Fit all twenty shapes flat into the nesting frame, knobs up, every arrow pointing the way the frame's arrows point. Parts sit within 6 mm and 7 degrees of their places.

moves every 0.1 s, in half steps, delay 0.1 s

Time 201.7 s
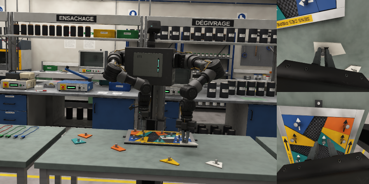C508 R506634741498600499478501597028e454538728 L568632674499600500588501453012e610526698

R425500468495490507500 L450500541500576500500
R422498469495490507500 L447498545500578500500e465502490
R422498471495492507500 L448498547500578500500e467508492
R423498467494492509500 L447500547500578500500e461502491
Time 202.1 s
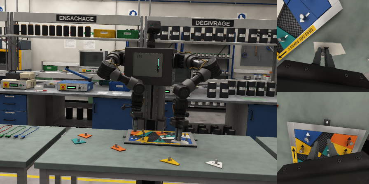C508 R492634735494600496471502596028e444535728 L558632682499600500554500416012e605525696

R423500467496492509500 L449500545500578500500e451494489
R423502467497492508500 L449500545500578500500
R421498467495492507500 L447498545500578500500
R423498467494490509500 L447498545500578500500e454506494
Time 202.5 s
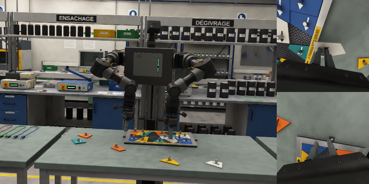C508 R476634728489599493466503594028e433531729 L548632691499600500502500400012e596524694

R422498469496490509500 L448498547500580500500e454512496
R422500469496492509500 L449500545500578500500
R423498467497492508500 L449500545500578500500
R423498467497492508500 L447500545500578500500
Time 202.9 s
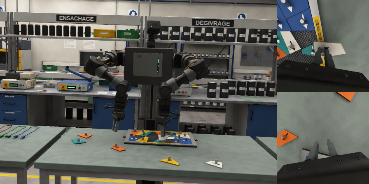C508 R460633722483598489460504591028e423528732 L537632701500600500449500414012e586526693

R421498467496492509500 L447498547500580500500
R425500468496492509500e451504521 L449498545500578500500
R425500468496492509500 L449498545500578502500
R422500469496492509500 L449500545500578502500e429488507
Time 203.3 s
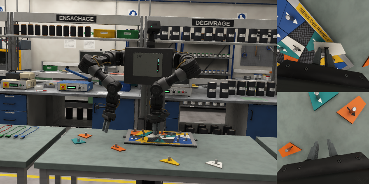C508 R444633715478597485454503589028e414527736 L527632710500600500412500453012e573526693

R422498469496490509500e454500526 L449498545500578500500e423490510
R423498467497490508500e449510531 L449498545500580500500e424492514
R422500469497492508500 L448500547500578500500
R423498467496492509500 L447500545500578502500
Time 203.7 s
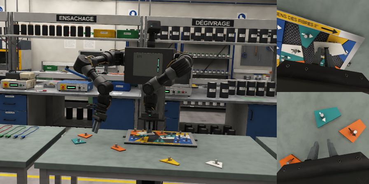C508 R429633709474595482448502586028e404528741 L517632719500600500400500507012e558524695

R425498468496492509500 L449500543500576502500
R434498472496492509500e470500521 L456498541500570500500
R441498477497494508500e471512523 L463500536500560500500e449504521
R458504484497496506500e481514517 L471508525500544500500e473522513
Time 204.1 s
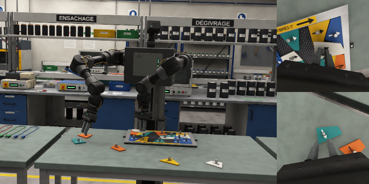C508 R413633703469593478444500583028e398528745 L506632728500600500417500556012e545524700

R472510489 L481520517500528500500e486534510
R489516494500498502500 L493528507500514502500e493530507
R498516498 L500530500
R502514500 L502524500
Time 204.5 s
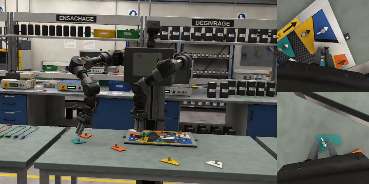C508 R407635700467591477442500581028e395530748 L502635732500600500433500574012e540528702

R500508500 L500514502500500500500
hold
hold
hold
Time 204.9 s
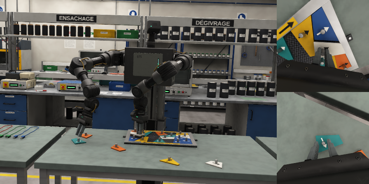C508 R407637700467591477442500581028e396532748 L502639732499600500433500574012e540531702

hold
hold
R502512500 L501506496
R500524500 L501512494e510522500
